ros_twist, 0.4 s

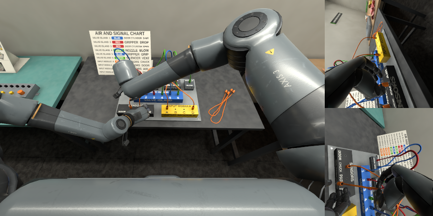R 558 102 216, 11 -47 -88, 83 52 -18, 0, tips 18 36 108, 24 52 110, 6 45 63, -14 43 56. L 471 122 109, 63 23 -74, -38 92 -4, 25, tips 17 -26 124, 25 -67 124, 6 -68 125, -14 -68 121. Base. Head 0 57. Camera 120 0 714, 54 0 -84, 0 -100 0

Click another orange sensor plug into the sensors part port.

right_twist: {linear: {x: 0.000, y: 0.000, z: 0.000}, angular: {x: 0.00, y: 0.00, z: 0.00}}
right_gripper: {position: 0.000}
right_thumb: {thumb_x: 0.000, thumb_y: 0.000, thumb_z: 0.000}
right_index: {index_x: 0.000, index_y: 0.000, index_z: 0.000}
right_middle: {middle_x: 0.000, middle_y: 0.000, middle_z: 0.000}
right_ring: {ring_x: 0.000, ring_y: 0.000, ring_z: 0.000}
left_twist: {linear: {x: 0.014, y: -0.006, z: -0.010}, angular: {x: 0.00, y: 0.00, z: 0.00}}
left_gripper: {position: 0.025}
left_thumb: {thumb_x: 0.000, thumb_y: 0.000, thumb_z: 0.000}
left_index: {index_x: 0.000, index_y: 0.000, index_z: 0.000}
left_middle: {middle_x: 0.000, middle_y: 0.000, middle_z: 0.000}
left_ring: {ring_x: 0.000, ring_y: 0.000, ring_z: 0.000}
cmd_vel: {linear: {x: 0.000, y: 0.000}, angular: {z: 0.000}}
head: {pan: 0.00, tilt: 0.00}
